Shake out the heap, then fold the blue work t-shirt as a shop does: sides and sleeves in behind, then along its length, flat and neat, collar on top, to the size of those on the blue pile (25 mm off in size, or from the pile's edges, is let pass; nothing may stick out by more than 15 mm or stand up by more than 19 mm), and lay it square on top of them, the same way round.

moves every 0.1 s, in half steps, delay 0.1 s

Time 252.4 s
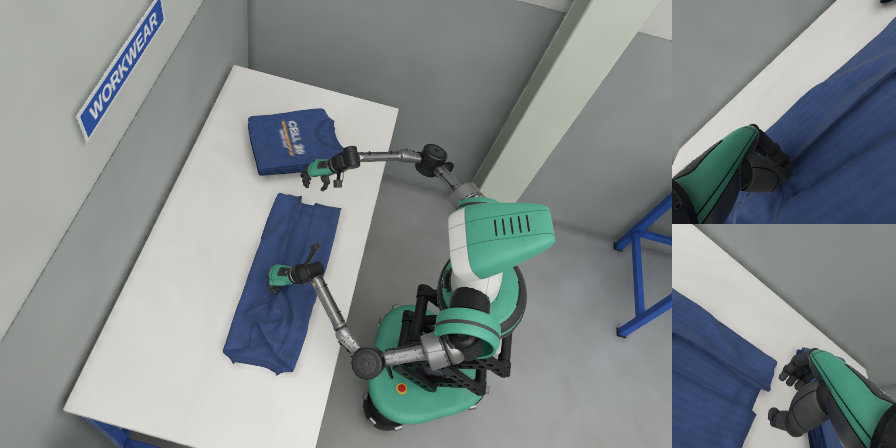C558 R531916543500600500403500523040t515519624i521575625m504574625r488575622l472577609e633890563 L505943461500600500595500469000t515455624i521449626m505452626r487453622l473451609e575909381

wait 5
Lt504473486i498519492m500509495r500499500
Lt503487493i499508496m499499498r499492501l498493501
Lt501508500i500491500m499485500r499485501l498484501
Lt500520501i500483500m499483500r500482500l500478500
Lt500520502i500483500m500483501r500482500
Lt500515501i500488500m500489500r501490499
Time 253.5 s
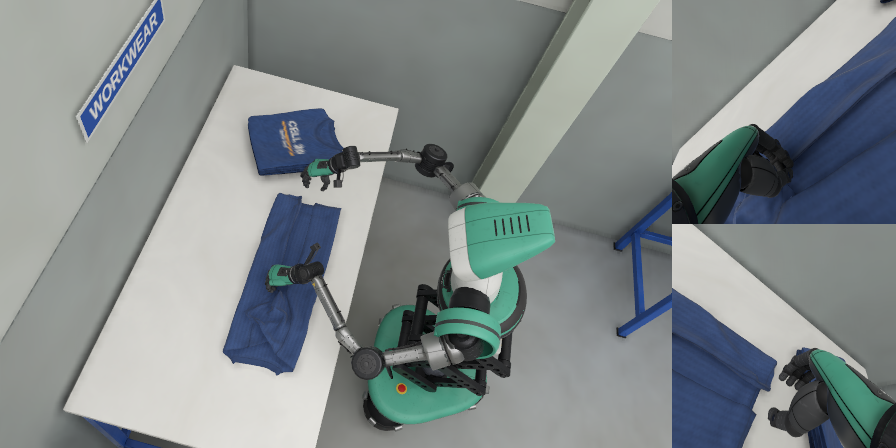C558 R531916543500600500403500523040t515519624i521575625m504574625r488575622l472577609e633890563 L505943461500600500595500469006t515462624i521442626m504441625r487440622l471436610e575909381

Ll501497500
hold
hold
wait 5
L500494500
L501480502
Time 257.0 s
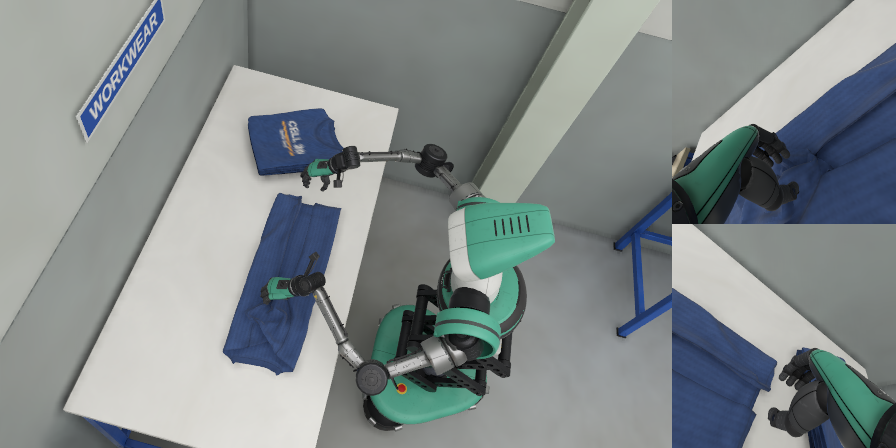C558 R531916543500600500403500523040t515519624i521575625m504574625r488575622l472577609e633890563 L504934444500600500597500477035t515478625i521428626m504428625r487427621l473425609e577907370

L497524490e503502491
L499526498
L500524500
L503524501
L502514499
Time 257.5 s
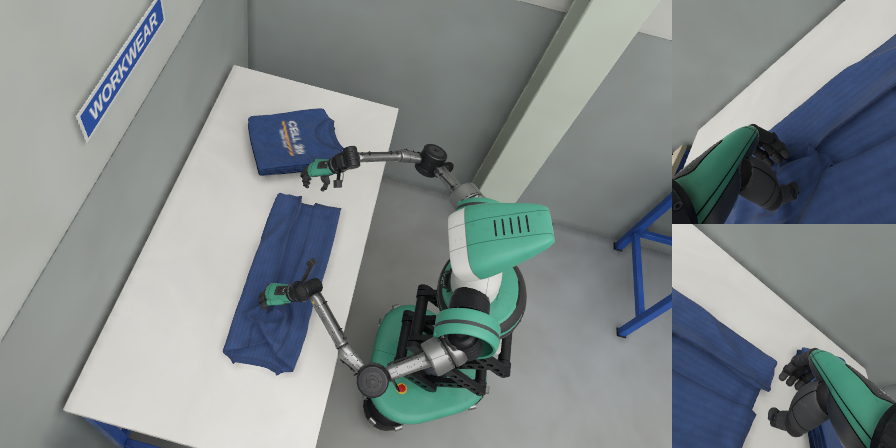C558 R531916543500600500403500523040t515519624i521575625m504574625r488575622l472577609e633890563 L503941443500600500597500477035t515478625i521428626m504428625r487427621l473425609e578908368

hold
L500500500
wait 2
Lt500496500i500502500m500501500r500503500l500503500
Lt501489498i500506499m500502499r500507500l500506500
Lt501483496i500509498m500504499l500506500
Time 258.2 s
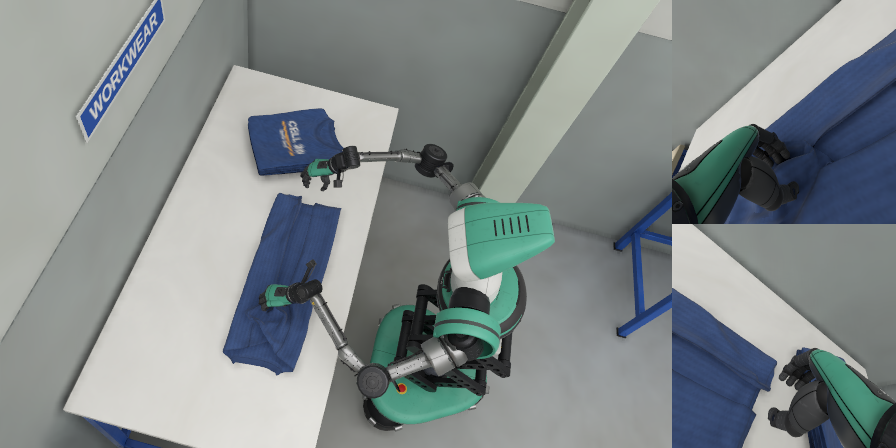C558 R531916543500600500403500523040t515519624i521575625m504574625r488575622l472577609e633890563 L503943443500600500597500477035t515478625i521428626m504428625r488428621l473426609e579909368

Lt501485496i500508498m500505499r500505500l500505500
Lt501483495i499509498m500506499r500503500l500503500
Lt501487495i499508498m500506499r500503500l500503500
Lt502486494i499510497m500506498r500503500l500503500
Lt501489496i500509498m500506499r500503500l500504500
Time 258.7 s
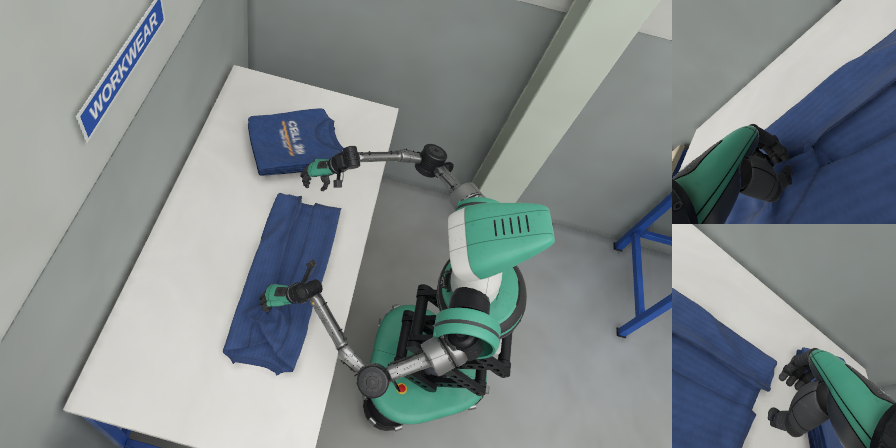C558 R531916543500600500403500523040t515519624i521575625m504574625r488575622l472577609e633890563 L503943443500600500597500477002t516455619i520441623m504435624r488436622l473433609e579909368

Lt502488495i500510497m500505499r500503500
Lt502487494i500511496m500504499r500503500l500503500
Lt502486494i499513496m500504500r500504500l500504500
Lm500504500
Lt502485493i499514495
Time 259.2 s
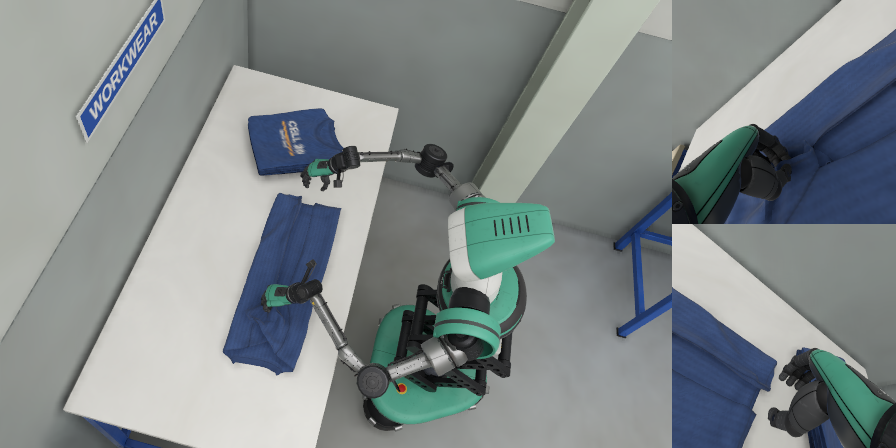C558 R531916543500600500403500523040t515519624i521575625m504574625r488575622l472577609e633890563 L503943443500600500597500477000t516453619i521440624m504442623r488441622l472439609e579909368

Lt502484493i500516495m500504499r500503500l500502500
Lt502483492l500502500
Lm500504498l500502500
Lt502482491i499517493m501505498r500502500l500502500
Ll500502500
hold
Li499518493m500505498r500501500
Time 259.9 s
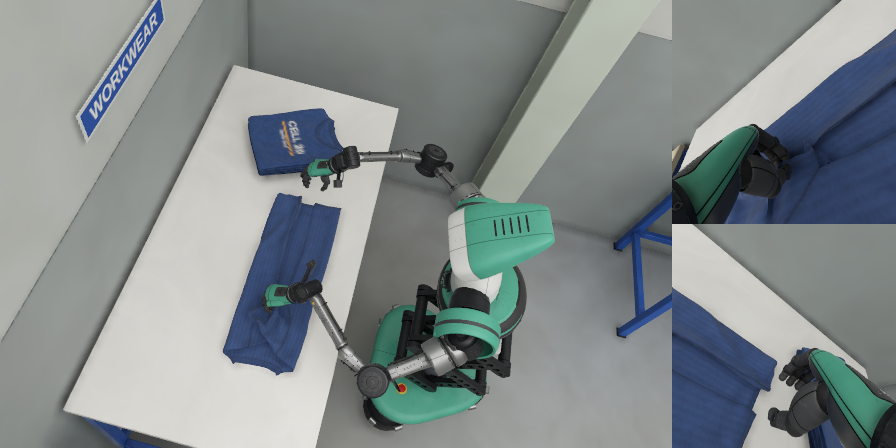C558 R531916543500600500403500523040t515519624i521575625m504574625r488575622l472577609e633890563 L503943443500600500597500477000t516453620i521440625m505444623r487446622l472444609e579909368

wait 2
Lt502482491m500506498l500501500
hold
Lr500501500
L496498508t502481491
L492496515
L489494520i498519493
L488494521t502481490l500501500
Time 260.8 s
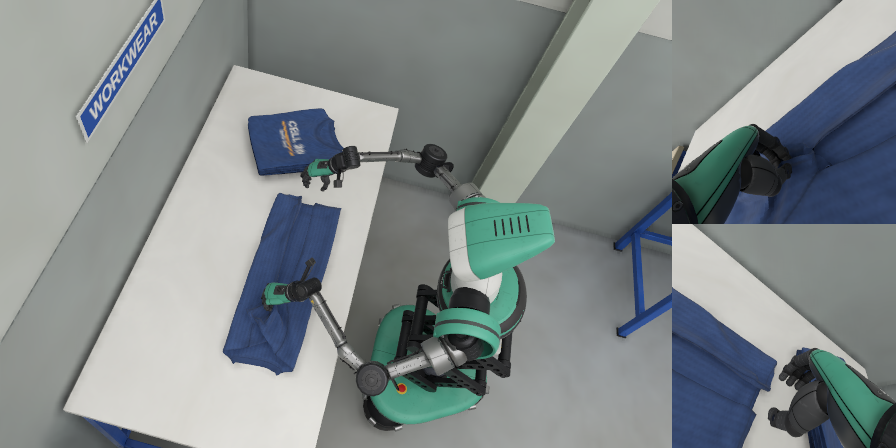C558 R531916543500600500403500523040t515519624i521575625m504574625r488575622l472577609e633890563 L502942445500600500597500477000t517452621i522440626m504444624r487447622l472445609e578909370

L488498521m501506497r500501500
L487502519i498520492
L487504519
L487504519
L491502513
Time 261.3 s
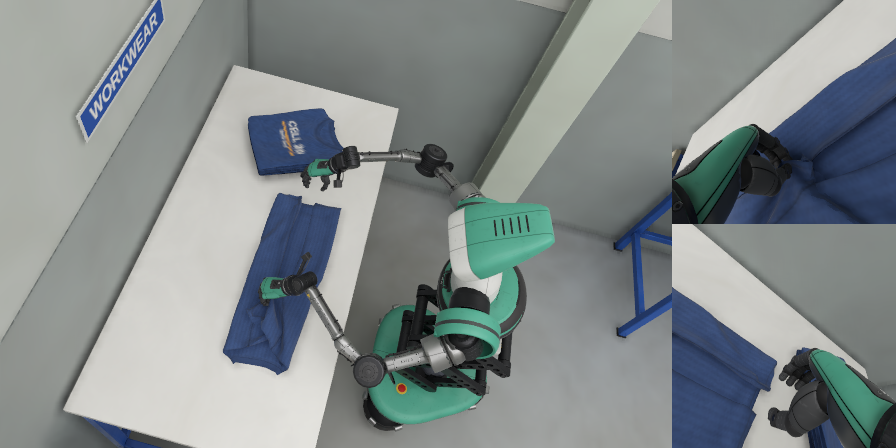C558 R531916543500600500403500523040t515519624i521575625m504574625r488575622l472577609e633890563 L499943449501600500597499477000t517452621i522440626m505445624r487448622l472446609e576908375

hold
hold
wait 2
L506500492
L510502484
L514502479
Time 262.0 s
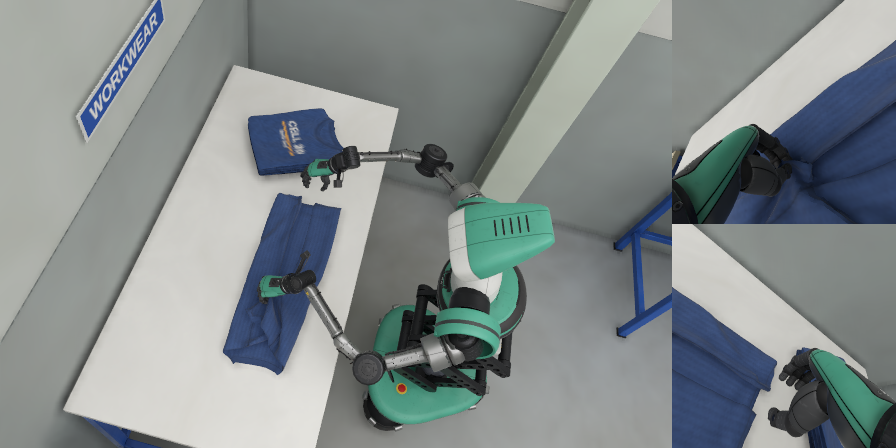C558 R531916543500600500403500523040t515519624i521575625m504574625r488575622l472577609e633890563 L499943450500600500597500477000t517452621i521440626m505445624r487448622l472446609e576908377

L514502479
L514502479
L516502476
L516500476
L514500477
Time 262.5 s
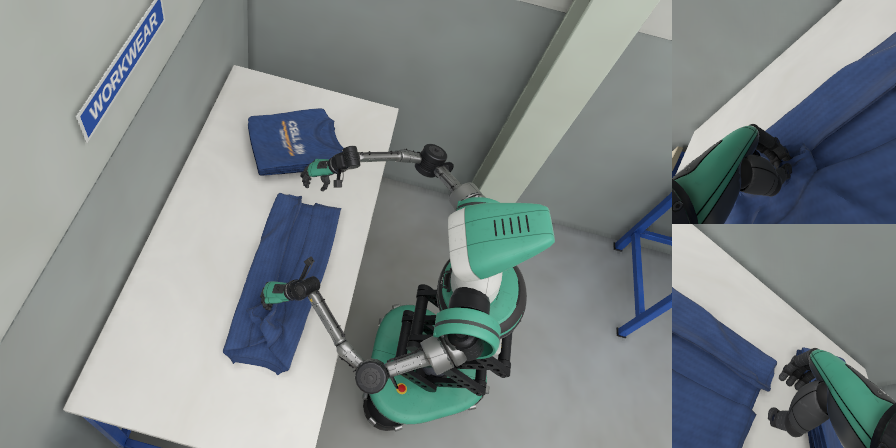C558 R531916543500600500403500523040t515519624i521575625m504574625r488575622l472577609e633890563 L502944445500600500597500477000t517452621i521440626m505445624r487448622l472446609e578909371

L510500484
hold
hold
hold
L499498503
L497500505t501488493i499515494m500502498r500497500l500497500
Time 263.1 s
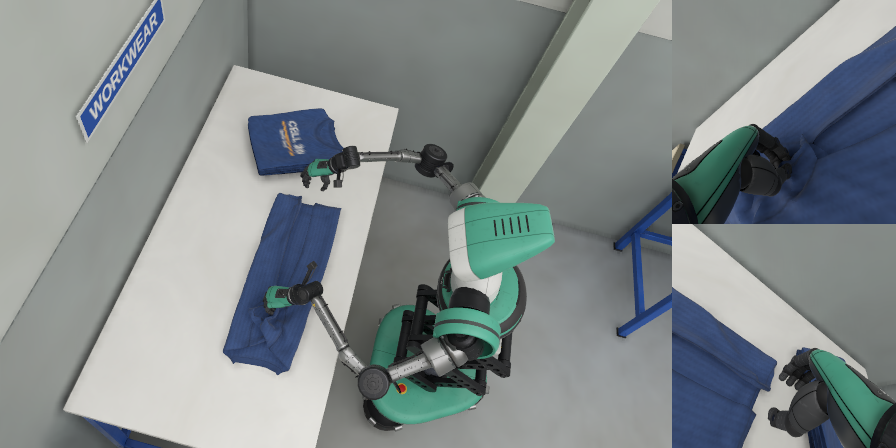C558 R531916543500600500403500523040t515519624i521575625m504574625r488575622l472577609e633890563 L504944442500600500597500477000t517452621i521440626m505445624r487448622l472446609e579910367

Lt499506501i499502498m499494501r500492500l499491501
Lt499521503i499492499m499487501r500487500l500483500
L500498500t499524504i499489500m500486502r500485500
L500494500t499520503i500489501m500490501r500489500l501491499
L500478500t499509501m500496500r500493500l501496500
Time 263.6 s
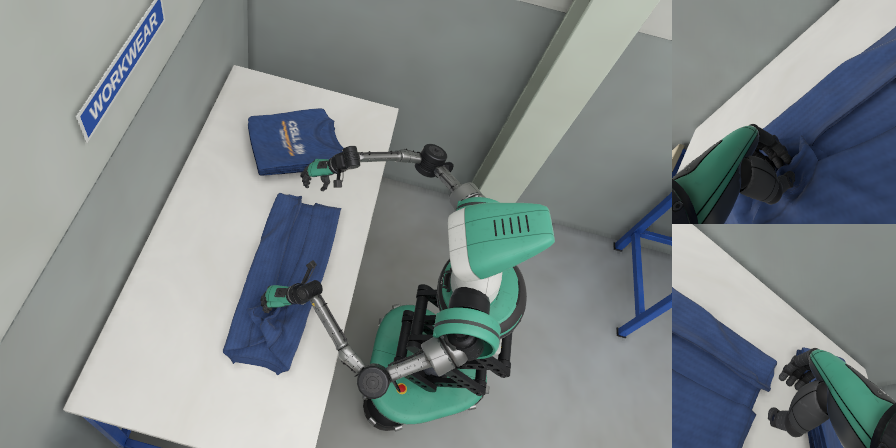C558 R531916543500600500403500523040t515519624i521575625m504574625r488575622l472577609e633890563 L503944442500600500597500477020t516469624i521434625m504433625r487436622l472431610e579910368

L500462500t500502500i500499500
L500450500
L497450499500502500500e491476499
L494452487500514500500
L490456474500526500500
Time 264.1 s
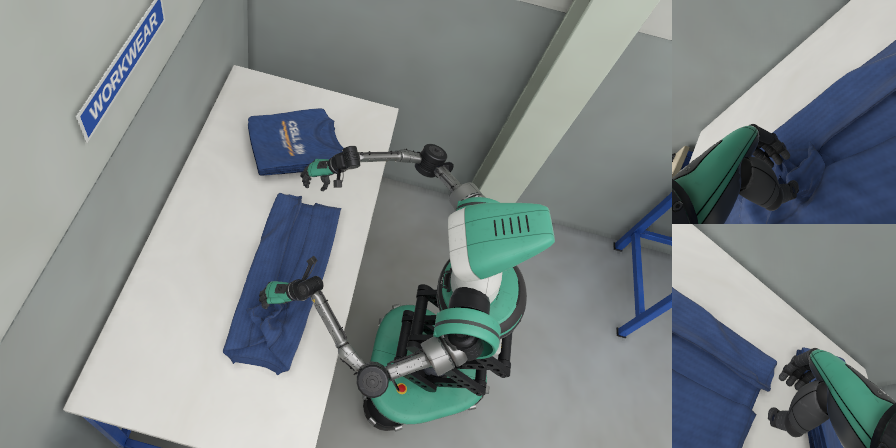C558 R531916543500600500403500523040t515519624i521575625m504574625r488575622l472577609e633890563 L503935442500600500597500476032t515477624i521430626m504429625r487429622l473427610e577906368

L485458465500532500500
L485458465500532500500
L485460465500532500500
L486464462500534500500
L484470457500534500500
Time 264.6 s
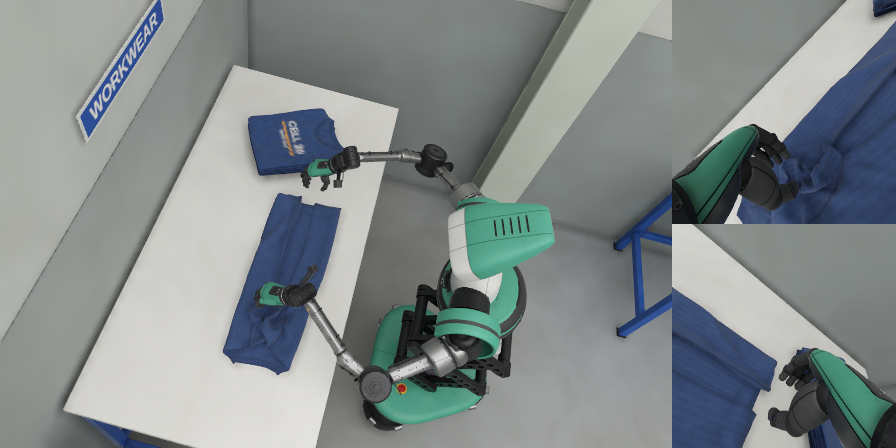C558 R531916543500600500403500523040t515519624i521575625m504574625r488575622l472577609e633890563 L500925435500600500588500453032t515477624i521430626m504429625r487429622l473427610e578901363

L483474453500534500500
L480480450500534500500
L480484448500536500500
L480486448498536501500
L482484447498534501500
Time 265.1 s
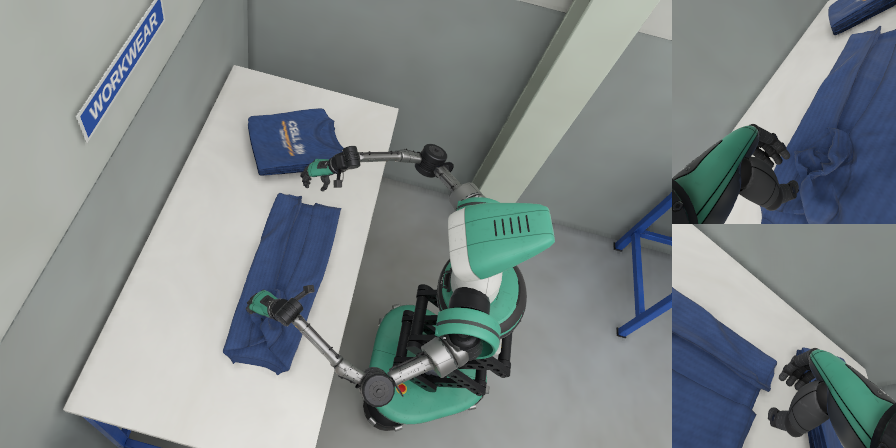C558 R531916543500600500403500523040t515519624i521575625m504574625r488575622l472577609e633890563 L495919423500600500570500429032t515477624i521430626m504429625r487429622l473427610e578898360

L482484447500534500500
L482486447499534498500
L480486448499536498500
L481486453500534500500
L488490468500522500500
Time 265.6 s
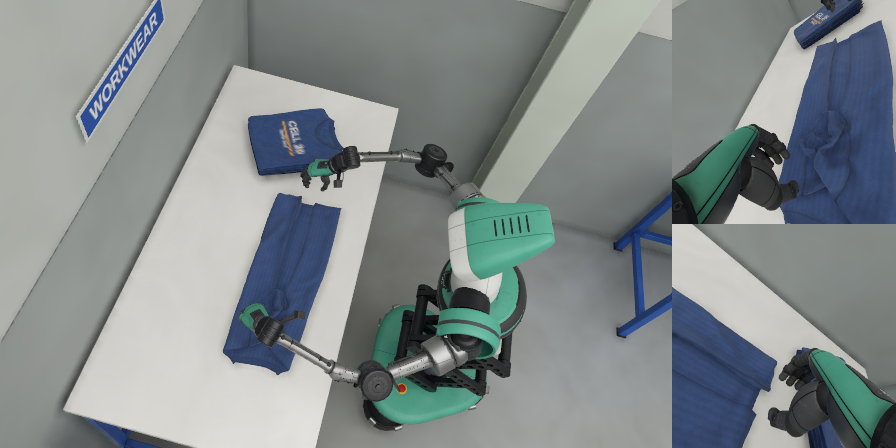C558 R531916543500600500403500523040t515519624i521575625m504574625r488575622l472577609e633890563 L491915410500600500545500411032t515477624i521430626m504429625r487429622l473427610e575893364

hold
hold
hold
L495510516498484501500t500503500i500498500m500498500r500498500l500497500
L488518535498468501500t500504500i500496500m500496500r500496500l500496500
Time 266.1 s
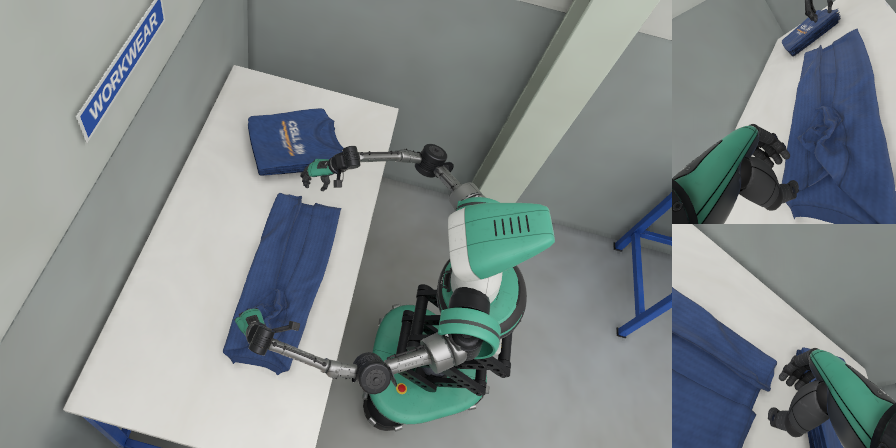C558 R531916543500600500403500523040t515519624i521575625m504574625r488575622l472577609e633890563 L489914407500600500536500407032t515477624i521430626m504429625r487429622l473427610e573889368

L485524546501460502500
L485522546503460501500
L486524544501460502500e504514499
L487524546501460502500e501510504
L486524544501460502500e499510509
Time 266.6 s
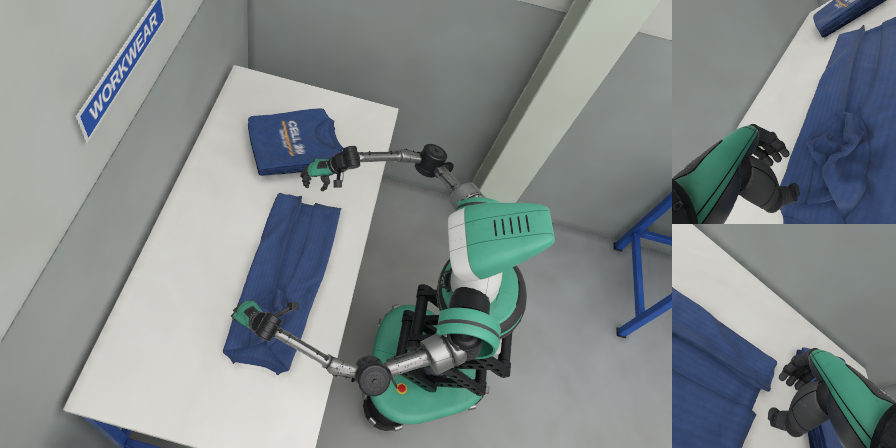C558 R531916543500600500403500523040t515519624i521575625m504574625r488575622l472577609e633890563 L486919416500600500563500423040t515480624i521426626m504425625r487425622l473424610e574894367

L487526546500460500500e495512518
L486526542500460500500e494510521
L486526542501462502500e494508523
L488528537501466502500
L492532534501472502500
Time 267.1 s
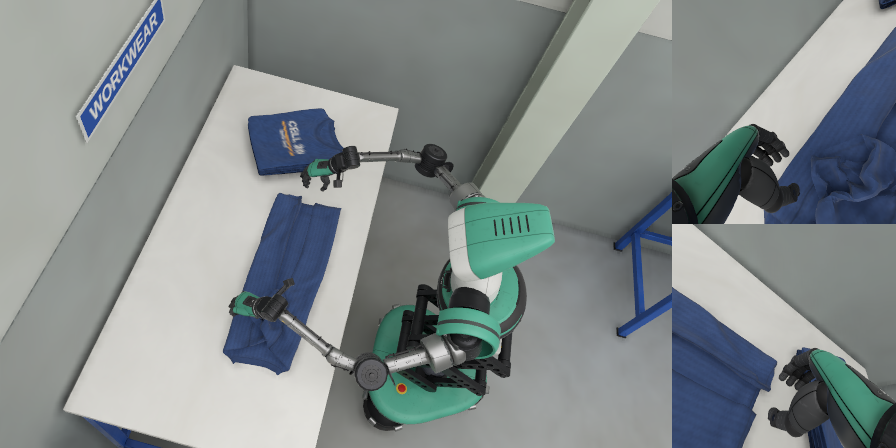C558 R531916543500600500403500523040t515519624i521575625m504574625r488575622l472577609e633890563 L482926427500600500586500449040t515480624i521426626m504425625r487425622l473424610e573896371

L494536527500474500500
L494536527500476500500
L493536525500476500500
L495536525500476500500
L497534516500484500500
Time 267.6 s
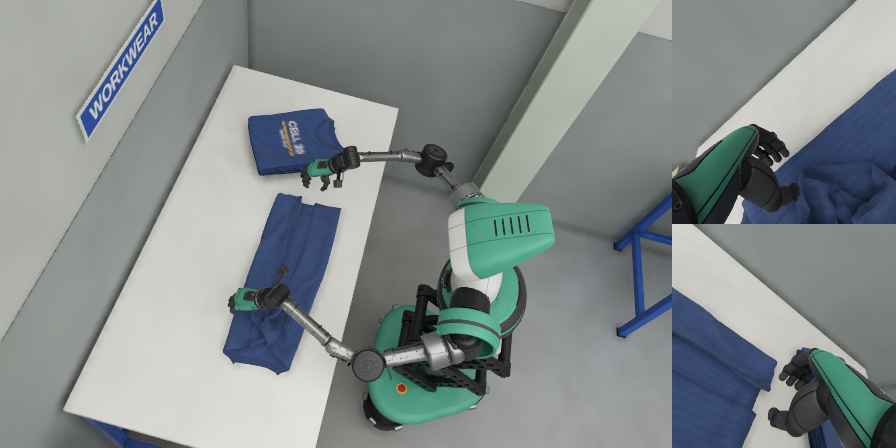C558 R531916543500600500403500523040t515519624i521575625m504574625r488575622l472577609e633890563 L480934435500600500595500470040t515480624i521426626m504425625r487425622l473424610e572899378

L500530506
L502530499
L502526499
L500516500
L500506500
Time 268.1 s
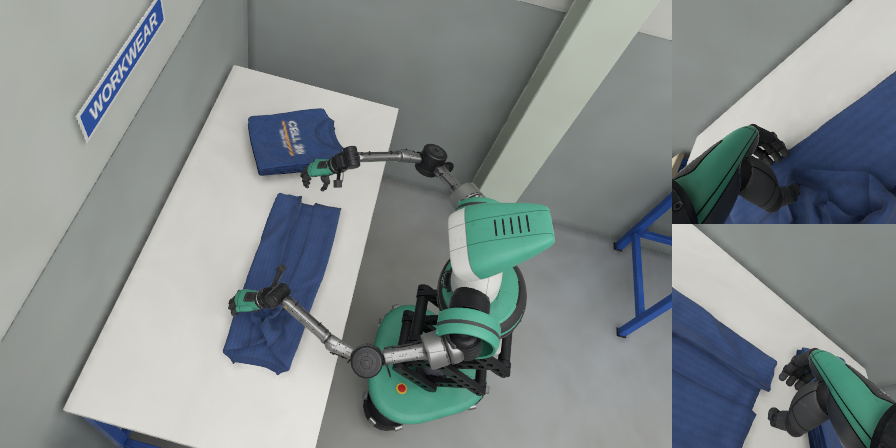C558 R531916543500600500403500523040t515519624i521575625m504574625r488575622l472577609e633890563 L480942437500600500597500477040t515480624i521426626m504425625r487425622l473424610e573902381

hold
hold
hold
L505502496t500495500i500505500m500505500r500505500l500503500
L509506495t500494500i500506500
L509510495i500506500m500505500r500505500
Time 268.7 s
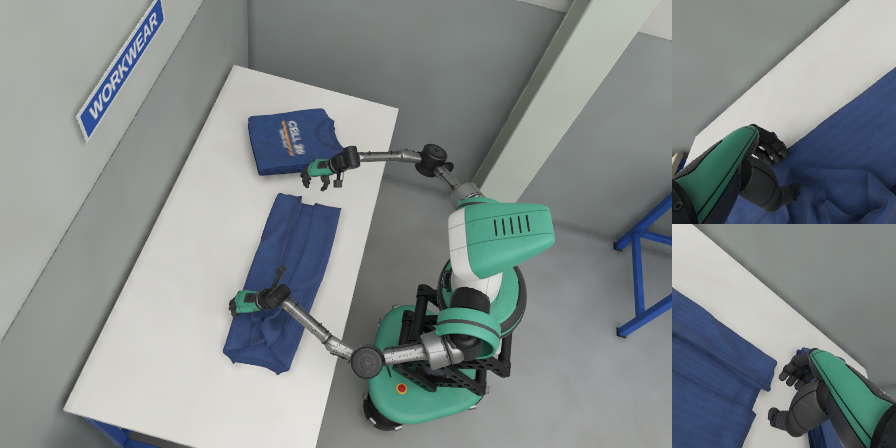C558 R531916543500600500403500523040t515519624i521575625m504574625r488575622l472577609e633890563 L480944436500600500597500476035t515478624i521428626m504428625r487428622l473425610e573902380

L508510498t500495499i500503499m500501500r500506500l500505500
L508508498t501483496i500509498m500504499r500506500l500508500
L508504498t502473491i500514496m500507498r500505500
L506500498t503473490i500514496m500508498r500503500
L506500500i500511496m500507498r500504500l500504499
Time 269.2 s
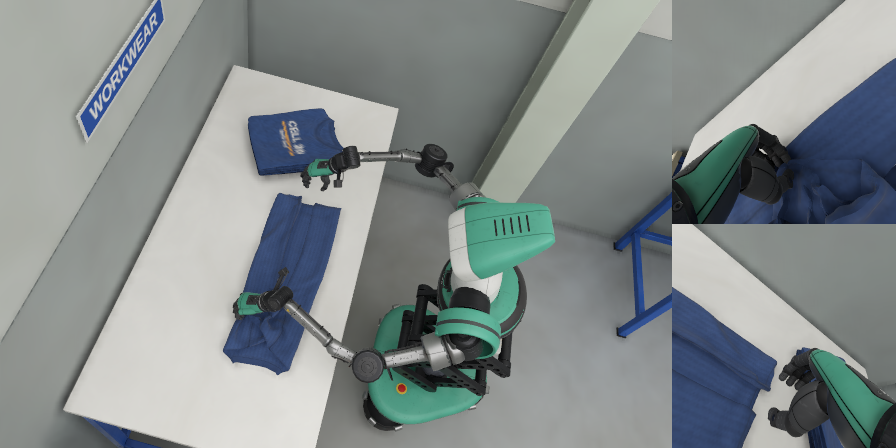C558 R531916543500600500403500523040t515519624i521575625m504574625r488575622l472577609e633890563 L482945436500600500597500476004t516457619i521441623m504435624r487435622l473434610e574904378

L506498500t502487495i499510497m500506499r500504500l500504500
L508500498i499511497r500504500l500504500
L508498498t502486494i499513496m501505499r500504500l500503500
L508500498t502485493i499514495m501506498r500504500l500503500
L506500498i499515495l500503500
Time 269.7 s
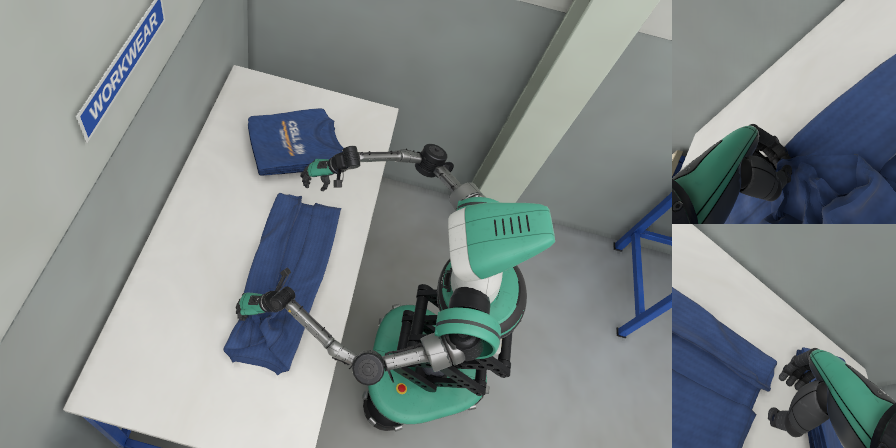C558 R531916543500600500403500523040t515519624i521575625m504574625r488575622l472577609e633890563 L483945435500600500597500476000t516455620i521440624m504440624r487441622l472439609e575905376

L506500498t502484493m500506498
Lr500502500l500502500
Lt502483492i500516494m500506498
L502500499i500517494m500507498r500503500l500502500
Lt502482492
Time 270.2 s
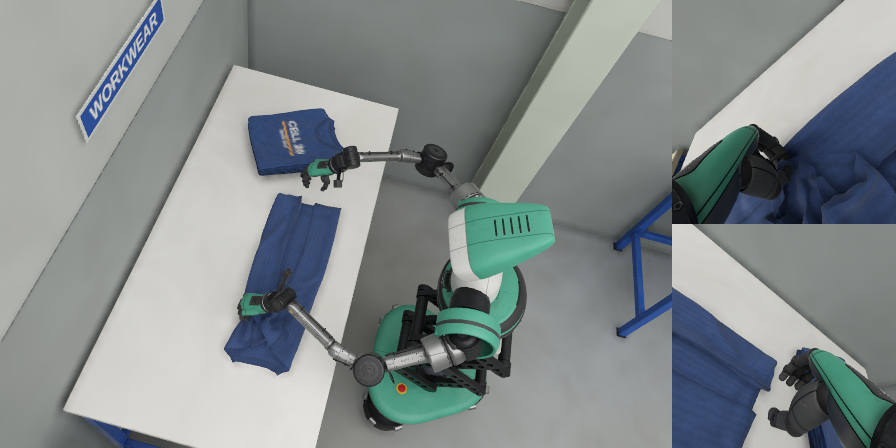C558 R531916543500600500403500523040t515519624i521575625m504574625r488575622l472577609e633890563 L484945435500600500597500476000t516455620i520440625m504441624r487443622l472442609e575905375

hold
Lt502481491i500518493m501507497r500502499l500501500
Lt502481490m501508497l500502500
Li499519493
Lr500501500
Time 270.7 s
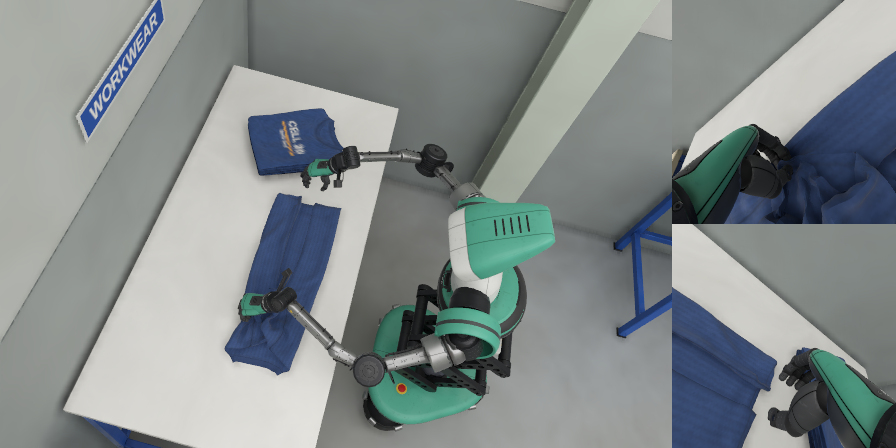C558 R531916543500600500403500523040t515519624i521575625m504574625r488575622l472577609e633890563 L484945435500600500597500476000t517455621i523440626m504442625r487446622l472445609e575905375

Lt501480490r500502500
Lm500508497
L496500501l500501500
L490500503i498519492
L487500504t502479489m501508496r500501500
L485500505
L484500503
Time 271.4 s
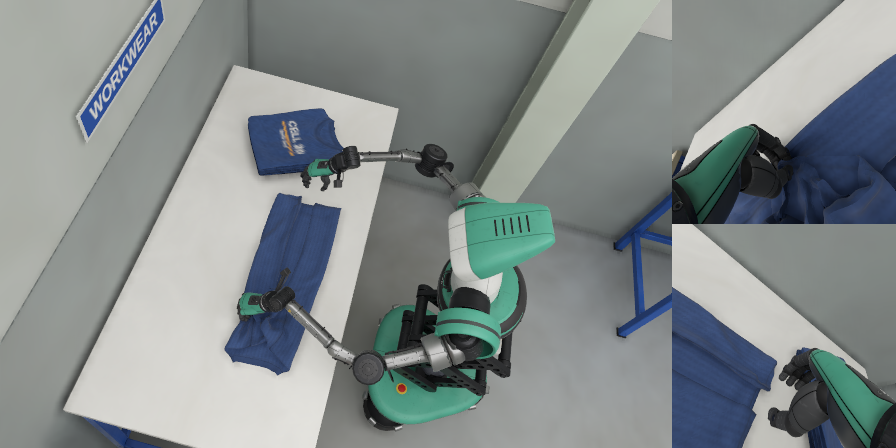C558 R531916543500600500403500523040t515519624i521575625m504574625r488575622l472577609e633890563 L483945436500600500597500476000t518455621i523441626m504443625r487448622l472446609e574904377

L482500503m500508496
L482500503
L482500503
L489500504
L494500500
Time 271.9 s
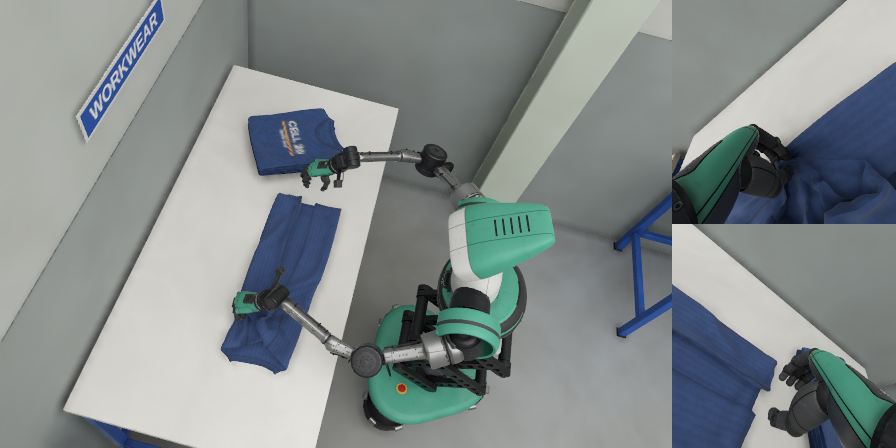C558 R531916543500600500403500523040t515519624i521575625m504574625r488575622l472577609e633890563 L479945437501600500597499476000t518455621i523441626m504443625r487448622l472446609e573903382

hold
hold
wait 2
L500492500
L502482499
L502474499
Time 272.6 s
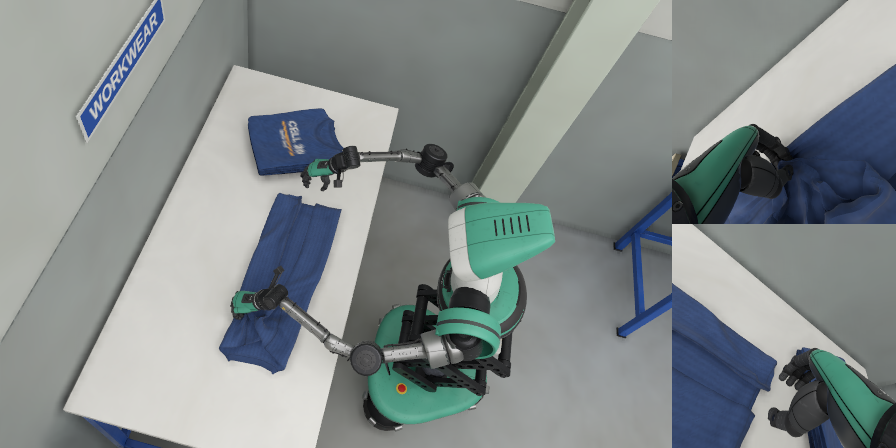C558 R531916543500600500403500523040t515519624i521575625m504574625r488575622l472577609e633890563 L478944437500600500597500476000t518455621i523441626m504443625r487448622l472446609e573903383

L503474497
L507470496e499486484
L514466491t501479490
L516464491
L516466491
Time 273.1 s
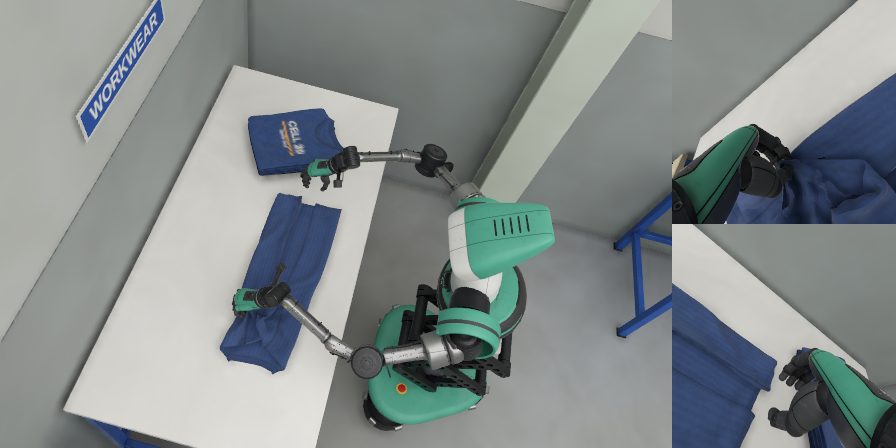C558 R531916543500600500403500523040t515519624i521575625m504574625r488575622l472577609e633890563 L480937435500600500597500476000t518454621i523441626m504445624r487448622l472446609e572900379

L511476495
Li496520492
Lr500501500l500501500
Lm500505498
Lt502480489
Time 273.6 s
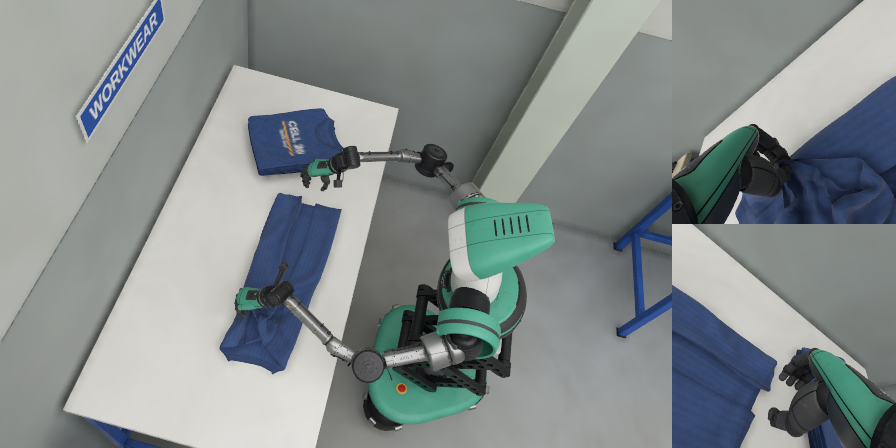C558 R531916543500600500403500523040t515519624i521575625m504574625r488575622l472577609e633890563 L482934435500600500597500476000t516454621i519440626m504446623r487449622l472447609e573899377

Li501521492
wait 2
Lt502479489
Lm501505498
hold
L507484496500502500500
L515464493500506500500
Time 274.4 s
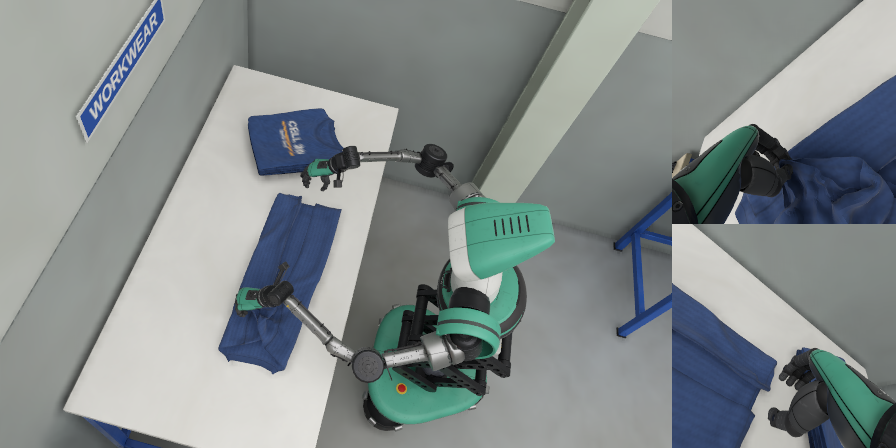C558 R531916543500600500403500523040t515519624i521575625m504574625r488575622l472577609e633890563 L482934435500600500597500476000t517454621i520440626m505446624r487449622l472447609e573899377

L518450490500508500500
L520448492500508500500
L520448492500508500500
L524448490500508500500
L527452487499510498500
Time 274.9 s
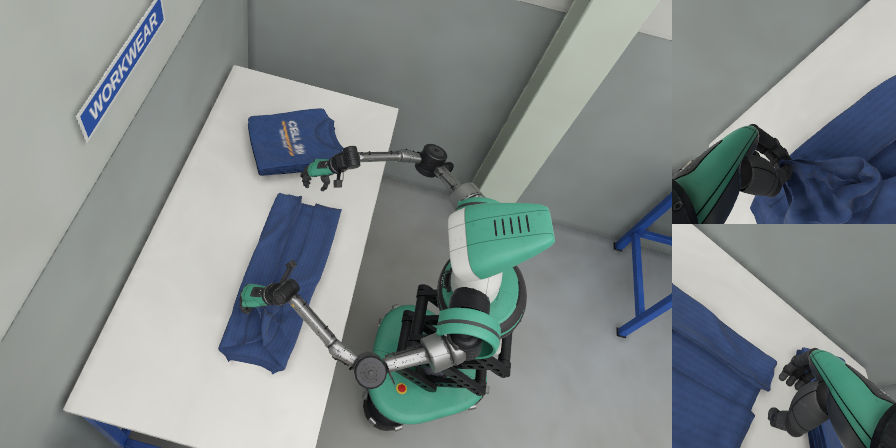C558 R531916543500600500403500523040t515519624i521575625m504574625r488575622l472577609e633890563 L486922432500600500595500470000t517454621i520440626m505446624r487449622l472447609e573897372

L534452487499510496500
L538454486498512494500
L542454487498512494500
L544456486498512494500
L546458486498512494500
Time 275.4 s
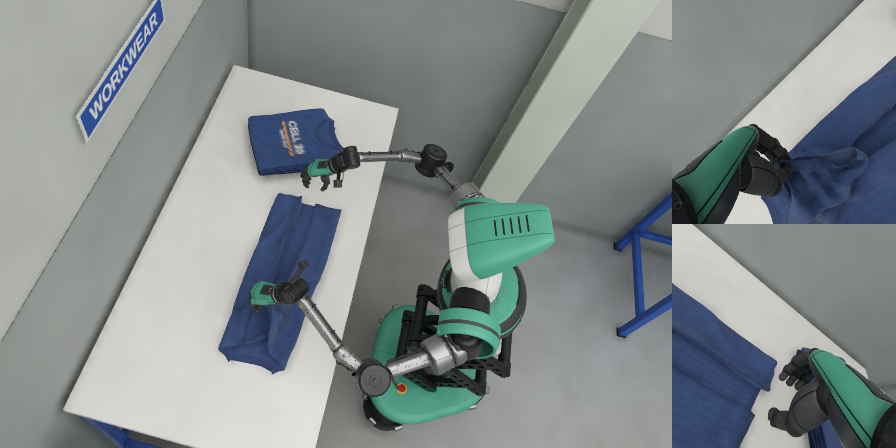C558 R531916543500600500403500523040t515519624i521575625m504574625r488575622l472577609e633890563 L495911429503600499592497461000t517454621i520440626m505447624r487449622l472447609e575894366

L548464485498512492500e509484474
L550470485496512493500e511484474
L552476486496514493500
L555478487495514491500
L556482485495512491500
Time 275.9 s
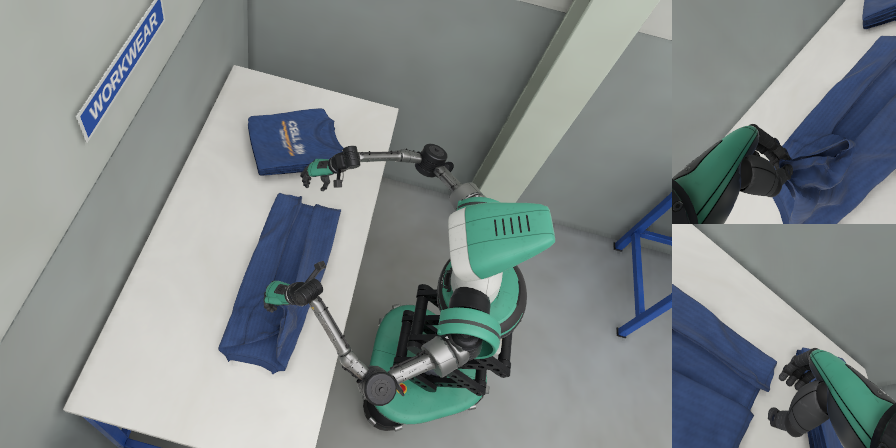C558 R531916543500600500403500523040t515519624i521575625m504574625r488575622l472577609e633890563 L508903425507600495587492451000t517454621i520440626m505447624r487449622l472447609e577891359

L555482487495512491500
L539486490498510494500
hold
hold
L500500500499500498500
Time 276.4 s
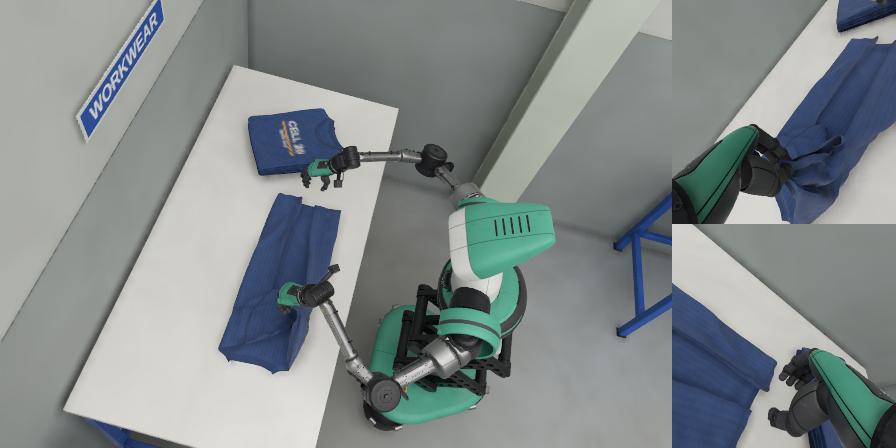C558 R531916543500600500403500523040t515519624i521575625m504574625r488575622l472577609e633890563 L517900423511599492582487445000t517454621i520440626m505447624r487449622l472447609e580890355

L500500500
hold
hold
hold
hold
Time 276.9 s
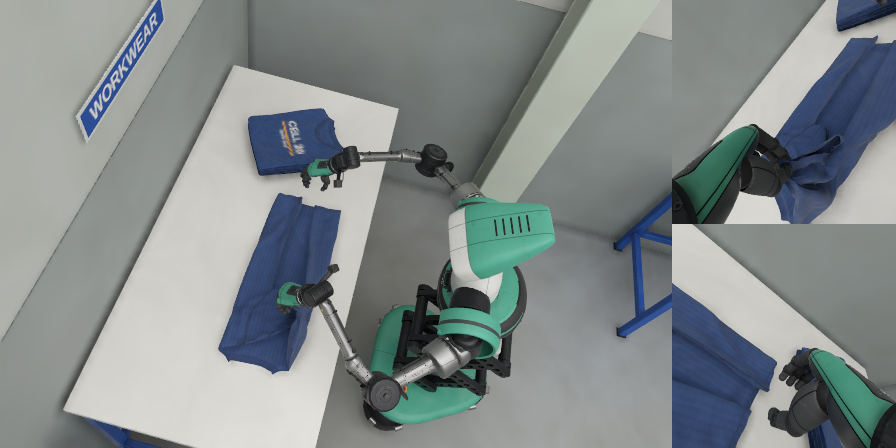C558 R531916543500600500403500523040t515519624i521575625m504574625r488575622l472577609e633890563 L517900423512599492582486445000t517454621i520440626m505447624r487449622l472447609e579890355

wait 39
L513496494499500498500
L524494490497502497500
L531490486497504497500
L531490486496504495500
L531492486
L532496488496504495500
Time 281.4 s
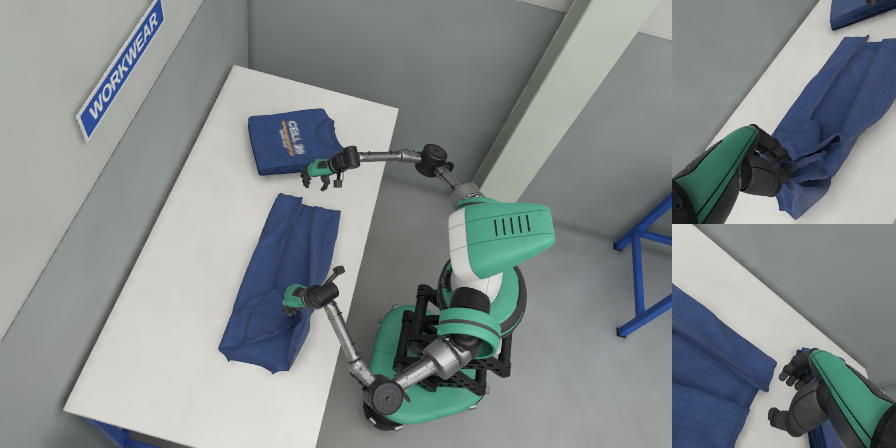C558 R531916543500600500403500523040t515519624i521575625m504574625r488575622l472577609e633890563 L523899420514599490581483444000t517454621i520440626m505447624r487449622l472447609e581889353

L534500487496504495500
L533500486496504495500
L533504486496506495500
L533506486496506493500
L534508487496506493500
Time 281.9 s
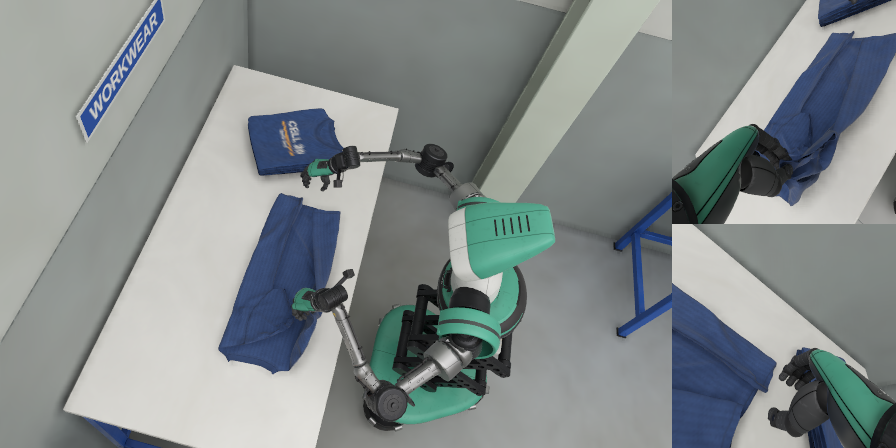C558 R531916543500600500403500523040t515519624i521575625m504574625r488575622l472577609e633890563 L531899417517598487578479442000t517454621i520440626m505447624r487449622l472447609e584890349

L534506487496504493500
L522502491
hold
hold
hold
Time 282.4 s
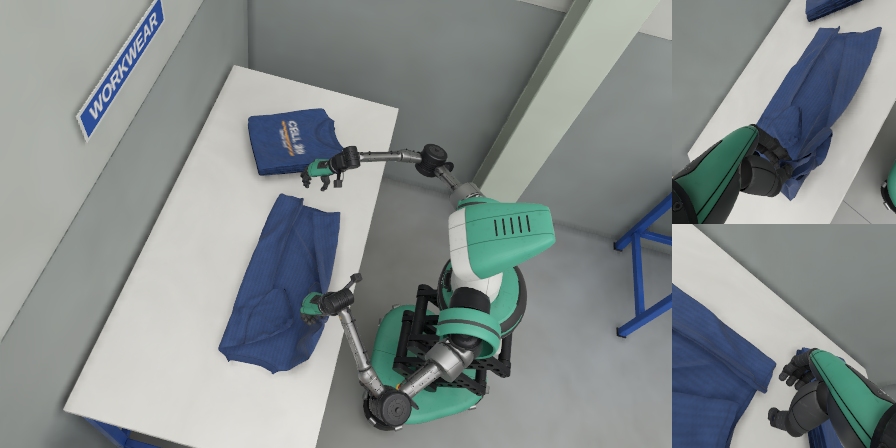C558 R531916543500600500403500523040t515519624i521575625m504574625r488575622l472577609e633890563 L537900414520597484576474440000t517454621i520440626m505447624r487449622l472447609e586890346

hold
hold
hold
L501510502
L502518506
L504526505
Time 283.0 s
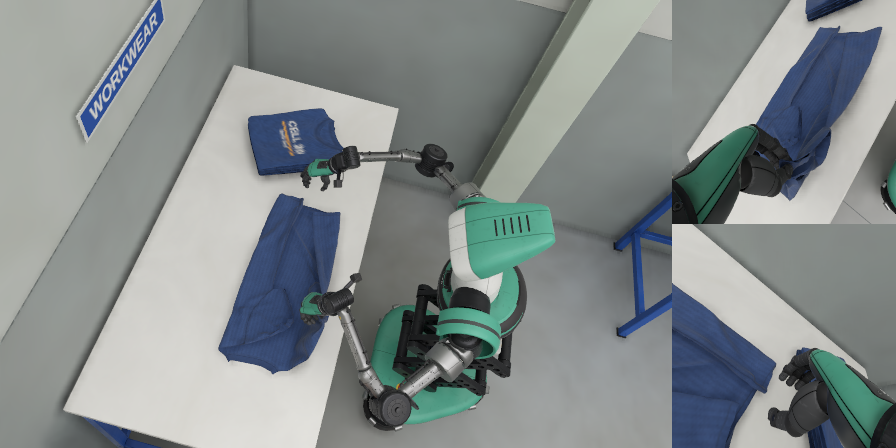C558 R531916543500600500403500523040t515519624i521575625m504574625r488575622l472577609e633890563 L537901415521596484576474440000t517454621i520440626m505447624r487449622l472447609e586890346

L504524505
L500522506e505502494
L496518508
L490516507501500502500
L484512509504498505500
